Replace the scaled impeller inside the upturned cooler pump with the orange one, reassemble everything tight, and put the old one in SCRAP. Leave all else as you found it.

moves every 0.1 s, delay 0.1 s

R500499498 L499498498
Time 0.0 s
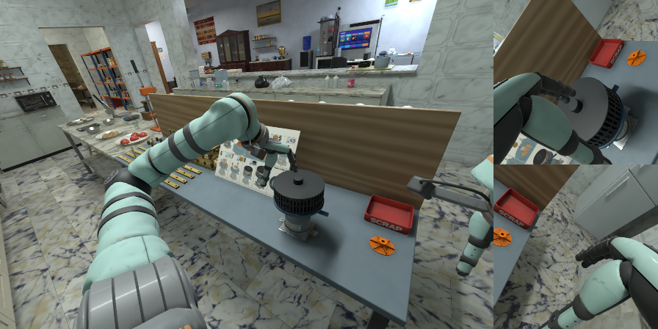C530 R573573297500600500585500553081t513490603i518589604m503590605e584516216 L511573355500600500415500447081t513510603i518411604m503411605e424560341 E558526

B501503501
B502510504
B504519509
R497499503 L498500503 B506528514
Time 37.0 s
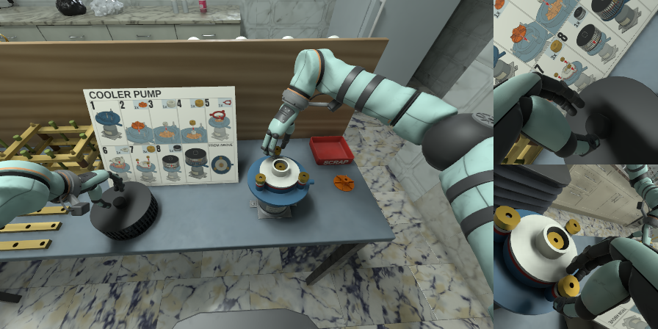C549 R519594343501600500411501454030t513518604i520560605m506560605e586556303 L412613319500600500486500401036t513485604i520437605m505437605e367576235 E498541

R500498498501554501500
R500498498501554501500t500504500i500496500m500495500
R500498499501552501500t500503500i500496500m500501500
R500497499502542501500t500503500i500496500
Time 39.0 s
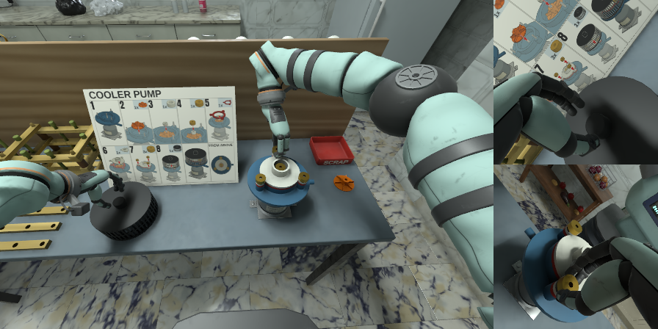C549 R519594344499600500541501409016t514526604i519554605m505555605e550535307 L412613319500600500487500401036t513485604i520437605m505437605e367576235 E498541

R501498498501445498500t499522491i499490497
R502497498501444499500
R502497498501444499500e508481496
R502497498501445499500
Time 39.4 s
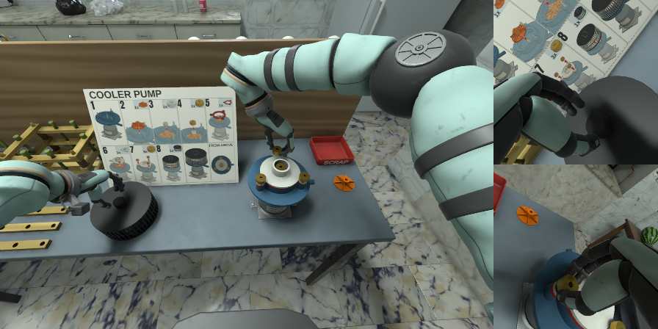C549 R519594343500600500595500469016t514526604i520554605m505555605e549526305 L413613319500600500486500401036t513485604i520437605m505437605e368576235 E498541

R502497499501446500500t498521491
R502497499500446500500
R502497499500445500500
R502497499501446500500
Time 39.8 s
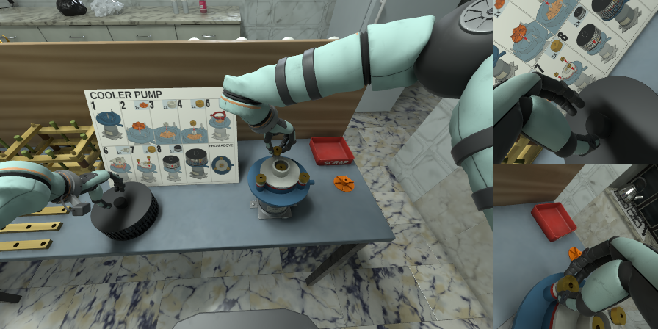C549 R519594344500600500587500550016t512525604i520553605m506554605e560518303 L413614319500600500486500401036t513485604i520437605m505437605e368577235 E498541

R502497499501446501500i499492498e541495493
R502498499500446501500
R502499499500446500500
R502499499500445500500
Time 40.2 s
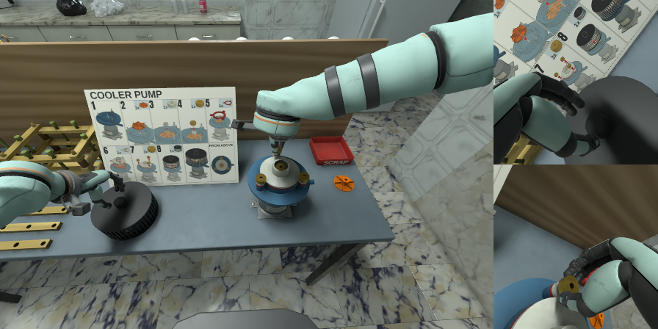C549 R519593344501600500522500598016t511525603i520553605m506555605e578517299 L412613320500600500486500401036t513485604i520437605m505437605e367577235 E498541

R502499499500447501500t502521492i499493497
R502498499500457501500t502520493m499489495
R502498499500470501500
R501497500500484501500
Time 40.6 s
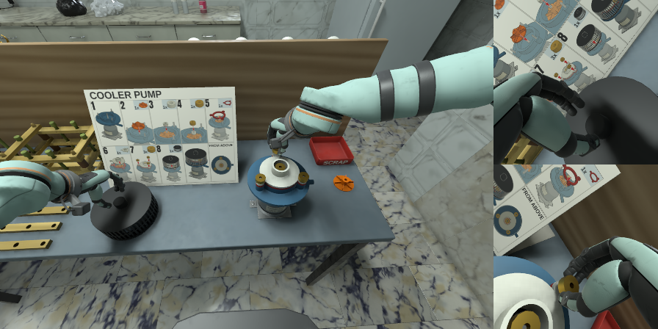C549 R519593344501600500458500591016t511525603i521553604m505555605e591520295 L412613320500600500486500401036t513485604i520437605m505437605e367577235 E498541

Rt502521492m499487495
hold
R501498499t503522491
hold
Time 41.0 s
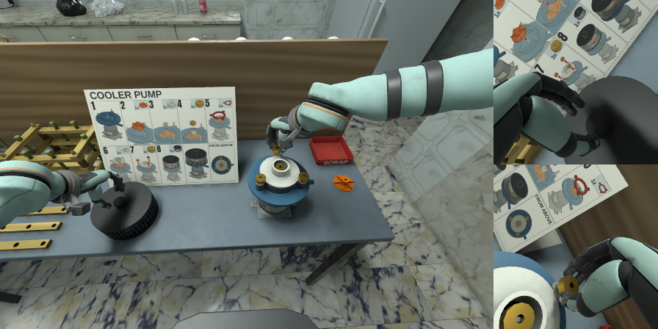C549 R519593344500600500454500589016t511526603i521553604m504554605e592520294 L412613320500600500486500401036t513485604i520437605m505437605e367577235 E498541

Rt502519493i498494498m501490495
R501498499t501513496i498496499m501492496
R501495499t501512496
R501490499500501500500t501511497i499496499m500492497
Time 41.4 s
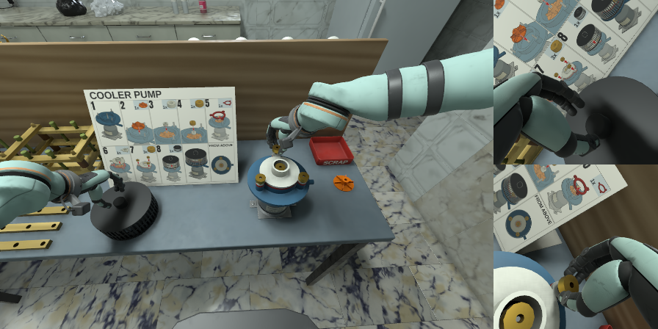C549 R519592344500600500454500589017t511525603i520554605m505555605e593520294 L412613320500600500486500401036t513485604i520437605m505437605e367577235 E498541

R503484498500508500500t501511497
R507480496500518500500t501510497i499497499
R521482490500530500500m500493497
R536486483500541500500t501511497
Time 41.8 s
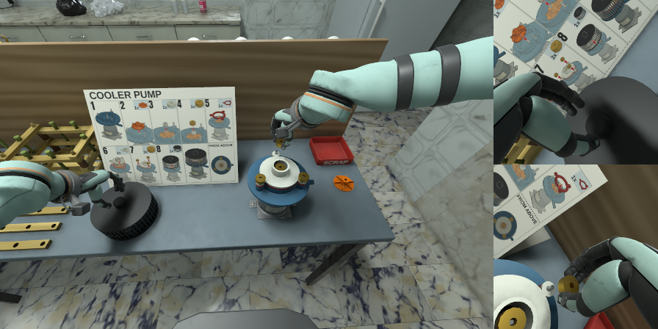C549 R525585341500600500487500599017t512525604i520554605m506555605e593515291 L412613319500600500486500401036t513485604i520437605m505437605e367576235 E498541

R545496479500547500500t501513496i499496499m499492497
R550507478500550500500t502514496i499494499m499491497
R549517479500551499500t502515495m499490496
R546524480499550499500t502516495i499493498m500489496
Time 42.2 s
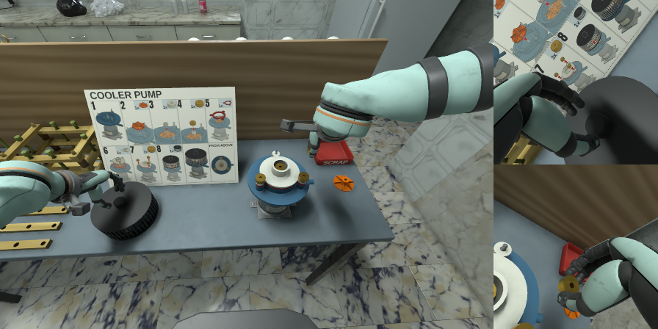C549 R543588333499600501551500586017t512525604i520554605m505555605e595512288 L412613320500600500486500401036t513485604i520437605m505437605e367577236 E498541

R542530481499550499500t501516495
R539535483500551499500
R538539483500551499500
R536540483499550499500
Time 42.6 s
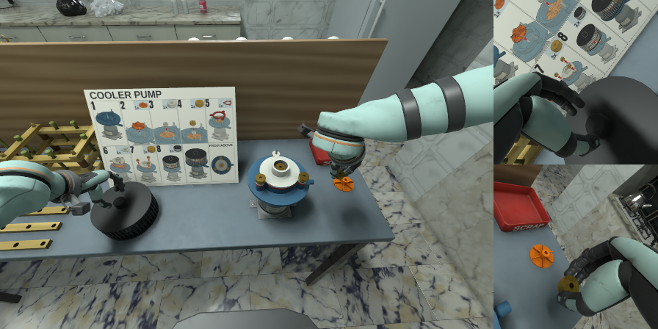C549 R561603326499600501597500526017t513525604i520554605m505555605e595520292 L412613320500600500486500401036t513485604i520437605m505437605e367577235 E498541

R535540484499550500500
R535540484500550500500
R535539484500549500500
R532537486500546500500
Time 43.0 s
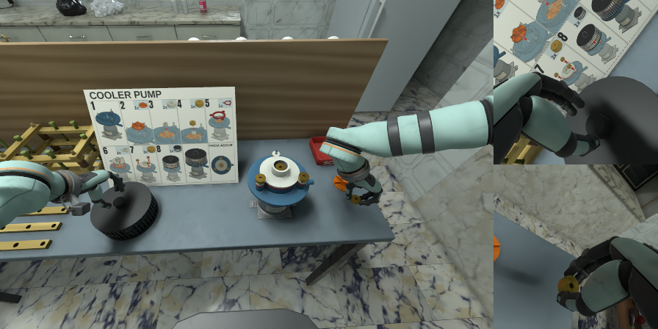C549 R576621319500600500587500451017t513525604i520554605m505555605e602536293 L412613319500600500486500401036t513485604i520437605m505437605e367576235 E498541

R522532490500538500500
R512526494500528500500
R505518497500514500500
R501511498t500512496i500496499m500492497
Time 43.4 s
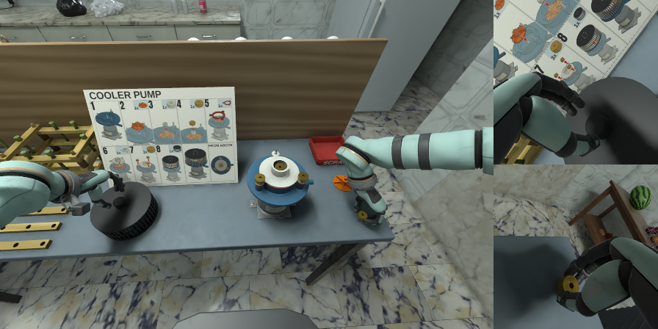C549 R582634316500600500559500419017t513525604i520554605m505555605e605547291 L412613319500600500486500401036t513485604i520437605m505437605e367576235 E498541

R499505499501500500500t500504499i500499500m500497499
R500501499t500499500i500501500m500501500
Rt500499500m500501500
Rt500499500i500502500m500502500
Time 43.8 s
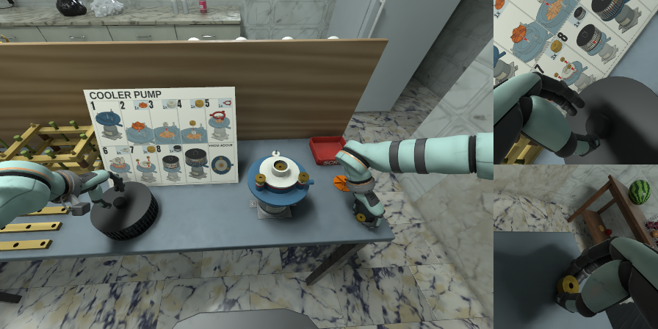C549 R582636316500600500558500419020t512523604i520555605m505556605e606548291 L412613319500600500486500401036t513485604i520437605m505437605e367576235 E498541

Rt500498500i500503500m500502500
Rt500494500i500506500m500506500
Ri500506500
hold
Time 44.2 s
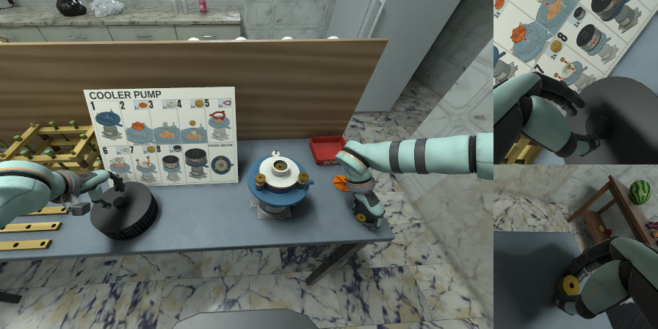C549 R582636316500600500558500419029t512519604i520560605m505561605e606548291 L412613319500600500486500401036t513485604i520437605m505437605e367577235 E498541

hold
R500488499500502500500
R498477500500507500500i500501500
R487466500500520500500
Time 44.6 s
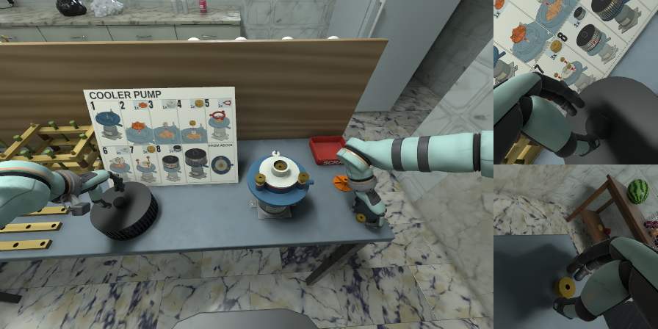C549 R582631316500600500554500416033t512517604i520562605m505562605e606546290 L412613319500600500486500401036t513485604i520437605m505437605e367576235 E498541

R476457500500534500500
R468453501500541500500t500499500
R463452501499544501500
R461452502499545501500
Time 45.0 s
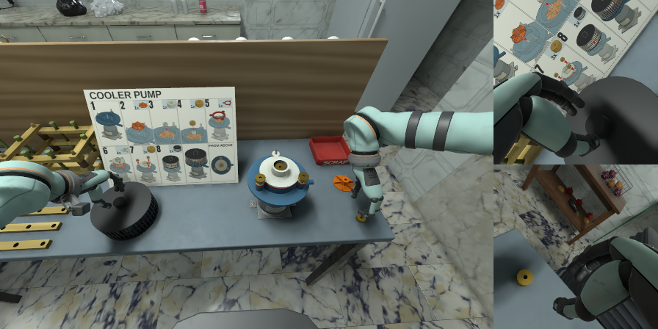C549 R569611317500600501499501400034t512516604i520563605m505562605e608541288 L412613319500600500486500401036t513485604i520437605m505437605e367577235 E498541

R460453502499545501500
R456457501500545501500
R452462501500546501500
R448471502499547501500e501500499
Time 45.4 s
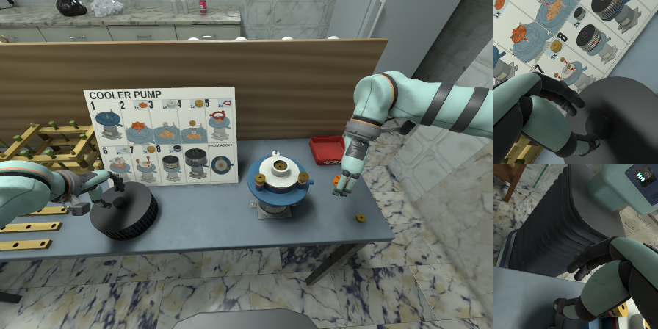C549 R549593318501600501436501423034t512516604i520563605m505562605e611541285 L412613319500600500486500401036t513485604i520437605m505437605e367577235 E498541

R445479503500548501500
R442487503500550501500
R441493503500551502500
R442497502501550502500
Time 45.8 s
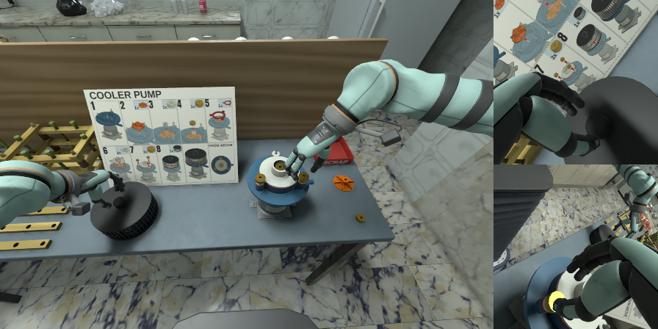C549 R524587320502600500401502488034t512516604i520563605m505562605e608540288 L412613319500600500486500401036t513485604i520437605m505437605e367576235 E498541

R445500500501544502500e476503521
R462504498501529502500e479546520
R483507500501518502500e488572510
R495510502501514502500e488566502
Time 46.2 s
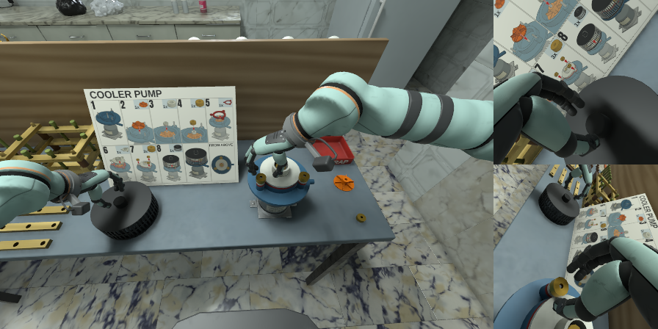C549 R508589320501600499406502535034t512516604i520563605m505562605e601555295 L412613319500600500486500401036t513485604i520437605m505437605e368576235 E498541

R498511500501510501500t500503500i500496500m500496500e487553499
R499512499501505501500t500509500i500491500m500490500e490538497
R499510499m500492500e495523496
R499505499t501509499i499497500m500496499e497510498
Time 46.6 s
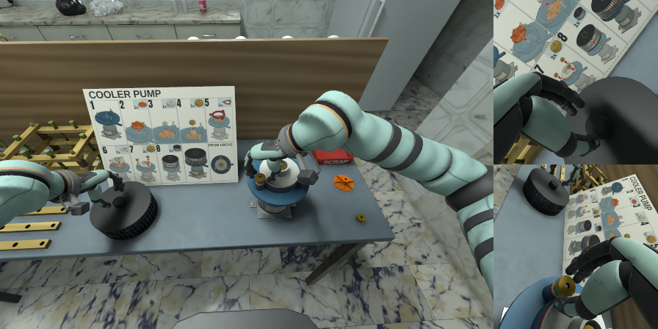C549 R507594321500600500410500544021t512522604i520556605m505555605e596572294 L412613319500600500486500401036t513485604i520437605m505437605e367576235 E498541

Rt503522492i498491497m500491495
Rt505536481i498483493m499484491
Rt506540477i498480492m499482491
Rt506539477i497479491m499481491
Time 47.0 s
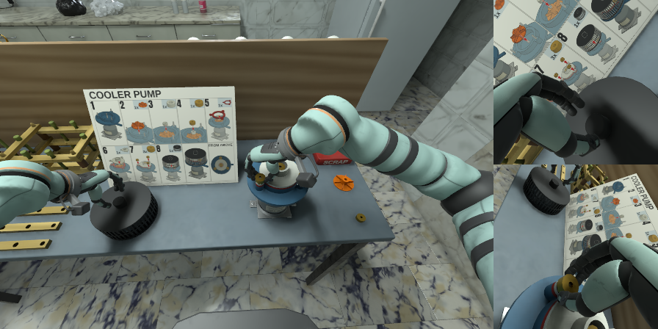C549 R507595321500600500410500544015t512526603i521554604m504553603e596573294 L412613319500600500486500401036t513485604i520437605m505437605e367576235 E498541

hold
hold
hold
R500499498500488500500t506538478i500480492m498483491
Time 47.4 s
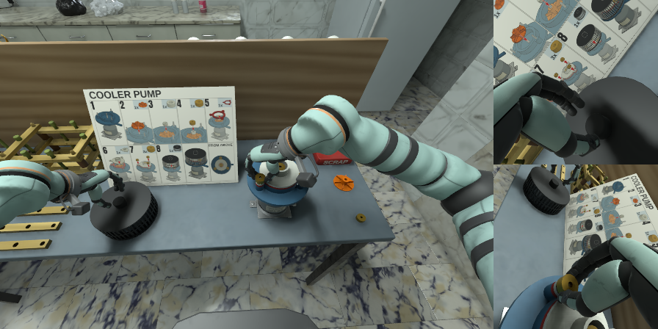C549 R507595321500600500410500544015t512526603i517554604m506553604e596573294 L412613319500600500486500401036t513485604i520437605m505437605e367576235 E498541

R500499498500475500500t506536480m498483492
R500499498500462500500t506535481i500481493m498484492
R500499498500451500500t506534482i499483493
R500499498500446500500t505532484i499484494m497485493
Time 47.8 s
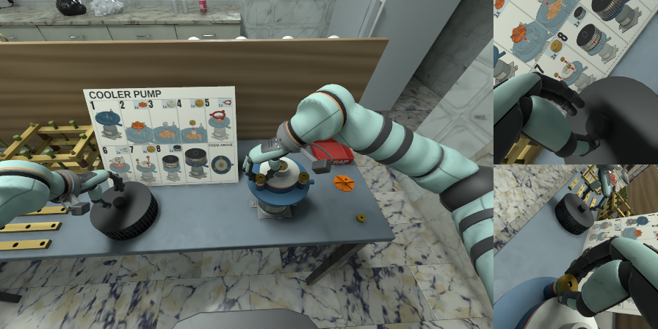C549 R507595321500600500400500490015t511526603i520554605m508553604e593570296 L412613319500600500486500401036t513485604i520437605m505437605e367576235 E498541

R500499498500445500500t505530485i498485494
R500499498500445500500t506529487i497487495m497486494
R501499498500446500500t506528487m498487494
R501499498500446500500t506527488
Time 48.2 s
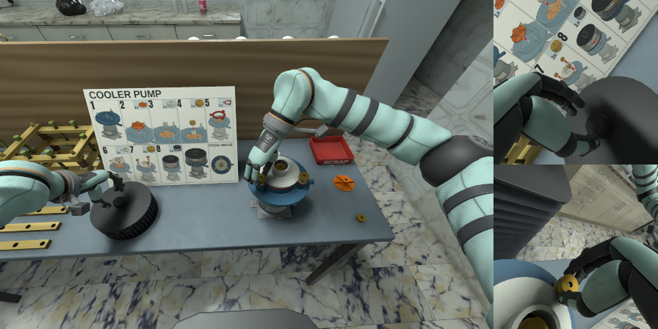C549 R507594321500600500441500419015t511526603i520554605m506553604e580558305 L412613319500600500487500401036t513485604i520437605m505437605e367576235 E498541

R501499498500446500500t506528487
R501499498501446500500t506531485i498484494m499486494
R501499498501446500500t505533483i498483493m499485493
R502499498501446499500t505534482i498482493
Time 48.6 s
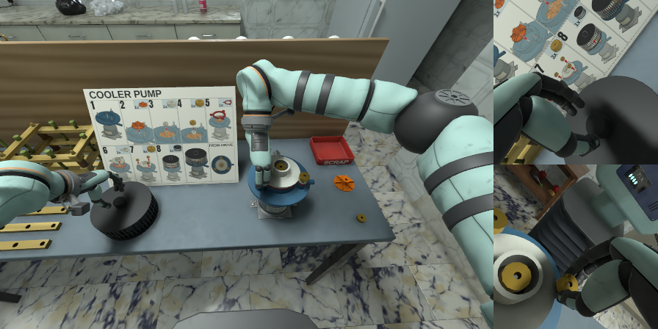C549 R507594320499600500520500402015t513526604i519554605m505552604e562542308 L412613319500600500487500401036t513485604i520437605m505437605e367576235 E498541

R502499499501446499500
R502499499501445500500
R502499499501445500500t504531484i499484494m499487494
R502499500501446500500t503527488i499487495m499490495e485476492
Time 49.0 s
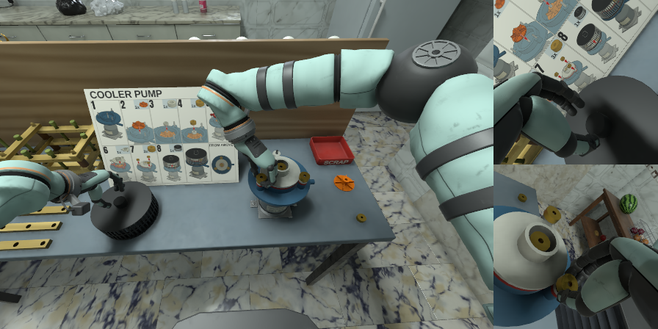C549 R507594321500600500586500449015t513526603i520555605m505552604e550527306 L413613319500600500486500401036t513485604i520437605m505437605e368576236 E498541

R502499500500446500500t502523491i499489497m500492497
R502499500500446500500t502520492i498490497m500493497
R502499500500446500500t502519493e507482494
R501499500500446500500t502517494i499491497m500494497
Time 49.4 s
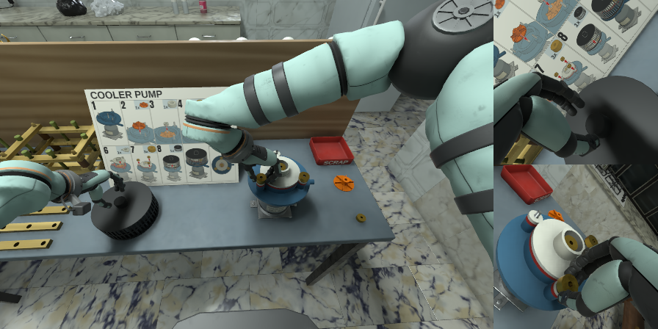C549 R507595321500600500596500529016t512525603i520555605m505553604e549518303 L413613320500600500486500401036t513485604i520437605m505437605e368577236 E498541

R501499501500446500500t502518494m500494498
R501499501500446501500t503520493i499490497m500493497e529490496
R501499500500447501500t504522492m500492497
R500499500500446501500t504524491i498490497m500491497
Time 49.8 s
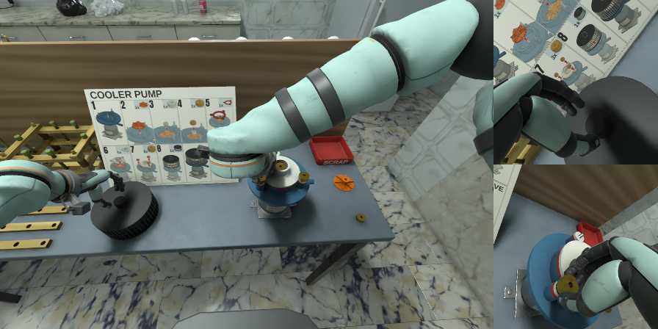C549 R507594321501600500543499590016t511525604i520554605m505553604e561512301 L412613320500600500486500401036t513485604i520437605m505437605e367576236 E498541

R500499500499446501500t504525490i498489496m500491496
R500499500499446501500
R500499500500448501500t504524490
R500498500500458501500
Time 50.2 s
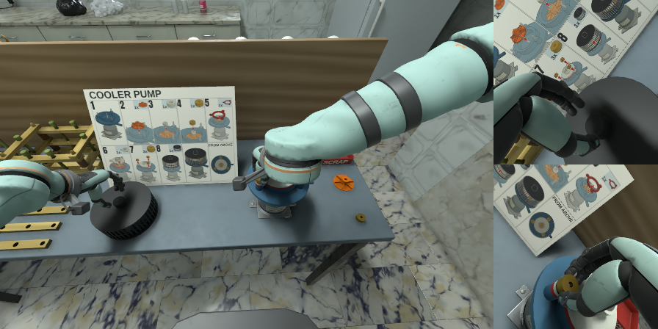C549 R507594321501600500462500593016t511525604i520554605m505553604e581514297 L412613320500600500486500401036t513485604i520437605m505437605e367576235 E498541

R500498499500472501500t503518494i499491498m500493498
R499498499500496501500t501506498i500497499m500498499
R499499499500519501500t500499500i500501500m500501500
R499499499500537501500t500499500
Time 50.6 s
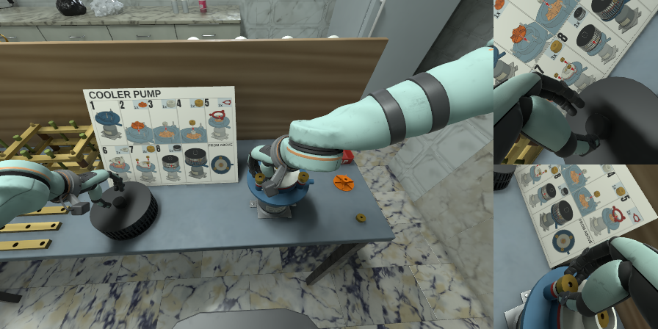C549 R507594321500600500453500588018t511524604i520555605m505554605e584515296 L412613319500600500486500401036t513485604i520437605m505437605e367576235 E498541

R500499499500550500500t500499500i500502500m500501500
R500499500500555500500t501498500i500503500m500502500
R500498500500556500500t501495500i500505500m500505500
R500498499501556500500t502495500m500506500
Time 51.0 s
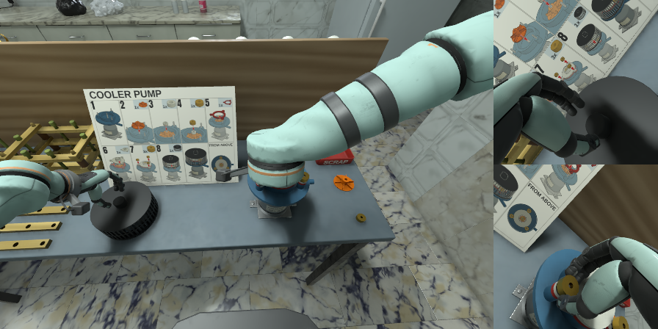C549 R507594321500600499529501596024t511521604i520558605m505557605e565513300 L412613319500600500487500401036t513485604i520437605m505437605e367576235 E498541

R501499498501555500500
R501499498500556500500t501499500
R502499498500555500500m500502501
R502499499500555500500t501500501
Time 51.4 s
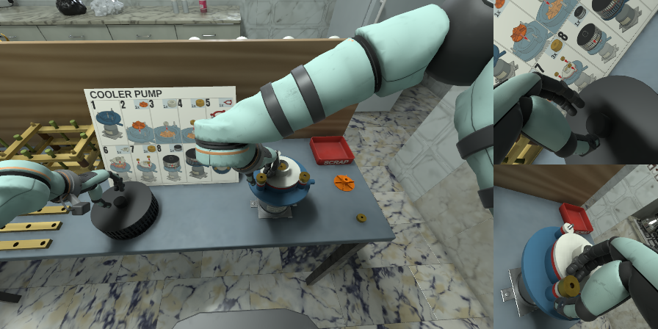C549 R507594321500600500595500532031t512517604i520561605m505561605e551517302 L413613319500600500487500401036t513485604i520437605m505437605e368576236 E498541

R502499499500554500500
R501499499500554500500e494524508
R500498499500553500500
R501499499500553500500
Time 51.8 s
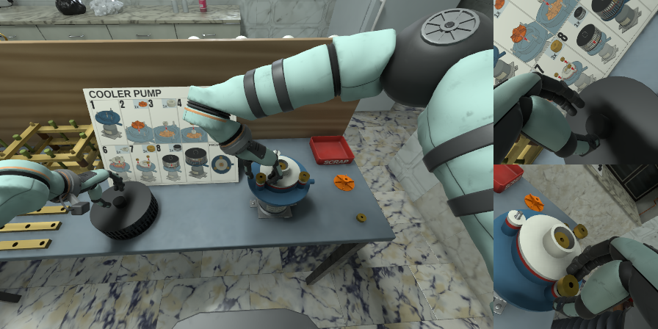C549 R507594320500600500592500461031t513517605i520561605m505561605e549525305 L413613319500600500487500401036t513485604i520437605m505437605e367576235 E498541

R502499499500553500500
R502499499500553500500
R502499498500553500500e532537505
R502499498500553500500
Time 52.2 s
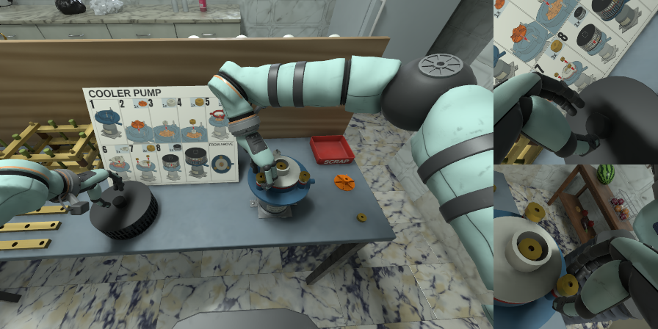C549 R507594320500600500534500406031t513517605i520561605m505561605e560539308 L413613319500600500486500401036t513485604i520437605m505437605e367576235 E498541

R502499499500554500500
R501500499500554500500
R501499499500554500500t500504500i500499501m500497500
R501499499500554500500t500506500i500497501m500495500
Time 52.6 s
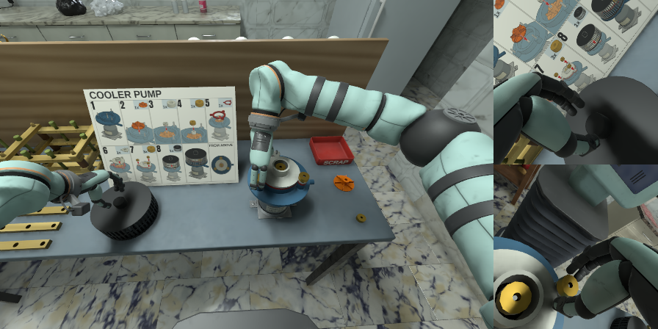C549 R507594321501600500444501417029t513519605i520561605m505560605e577556306 L412613319500600500486500401036t513485604i520437605m505437605e367576235 E498541

R501499498500552501500t500506500i500496501m500495500e534534483
R501498498500542501500t500506500i500494500m500494500
R501498499500530501500t500504499i500496499m500497499
R500499499500517500500t502521493i499489497m499490496
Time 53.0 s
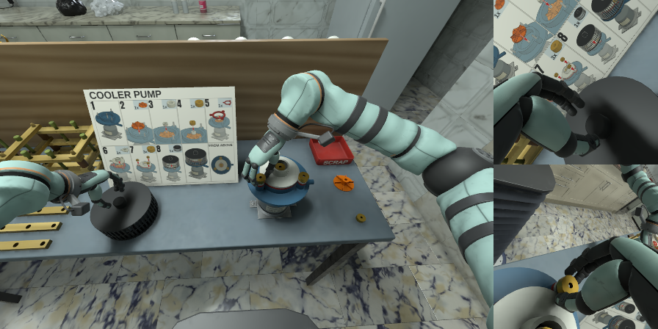C549 R507594321500600500409500458020t512523605i520556606m506555606e589567299 L412613319500600500486500401036t513485604i520437605m505437605e367576235 E498541

Rt505534483i498483493m499484491
Rt505532484i498485494m499486493
Rt505530486i497485495m500487494
R500498498500498500500t505528487i497486495m500488495
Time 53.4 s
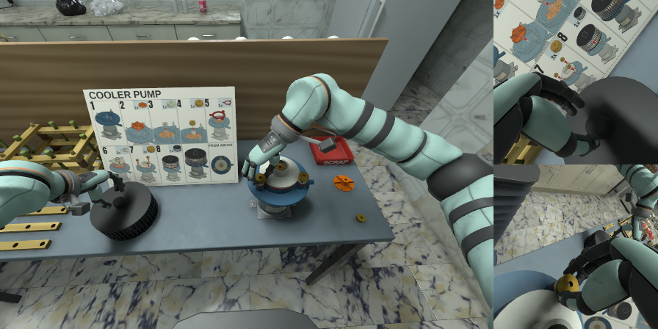C549 R507594321500600500407500463015t512526604i521554605m505553604e590568299 L412613319500600500486500401036t513485604i520437605m505437605e367576235 E498541

R500498498500488500500t505526489m500488496
R500498498500476500500t504523491i498488496m499490496
R500499498500462500500t504519493i498491497m499492497
R500499498501450500500t503515495i498493498m499494498
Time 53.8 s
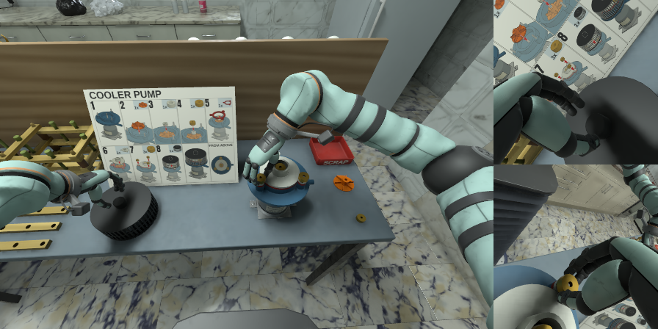C549 R507594321500600500426500433016t513526604i520555605m505553605e584563302 L412613319500600500486500401036t513485604i520437605m505437605e367576235 E498541

R500499498501446500500t502512496i499494498m500495498
R500498498500446499500t501511497m500496499
R501498498500445499500t501515496i499492498m500495498
R501498498500445500500t501520493i499490497m500493497
